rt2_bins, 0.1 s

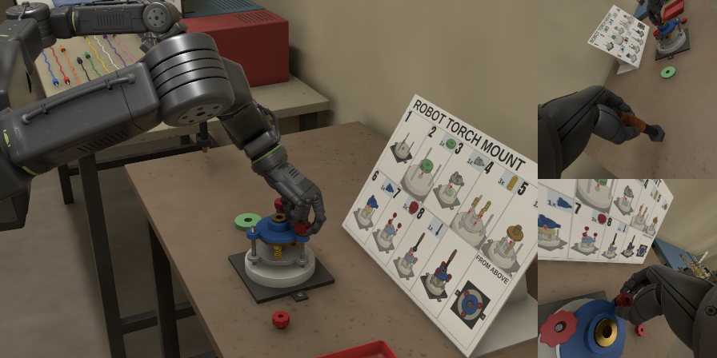R 554 -98 116, 0 0 -100, 72 -69 0, 19, tips 13 24 104, 20 55 105, 5 57 105, -8 35 48, -18 35 43. L 464 361 189, 0 0 -100, -76 65 0, 15, tips 13 -24 105, 18 -53 106, 3 -50 105, -10 -45 102, -23 -46 92. Base. Camera 260 -1041 715, 22 86 -46, 97 -25 -2

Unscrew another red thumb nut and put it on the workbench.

0 127 129 128 128 128 143 242 128 128 128 128 128 128 128 128 128 128 128 128 128 128 128 128 128 128 128 128 128 255 128 128 128 128 128 128 128 128 128 128 128 128 128 128 128 128 128 128
